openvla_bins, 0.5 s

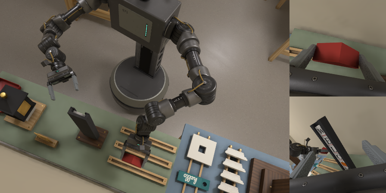R -371 -17 978, 33 88 -33, -93 37 6, 110. L -58 305 1014, -31 89 34, -93 -36 7, 99. Base. Camera 1227, 7 -41 -91

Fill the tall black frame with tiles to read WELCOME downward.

128 128 128 128 128 128 255 103 61 62 128 128 128 205 128 128 128
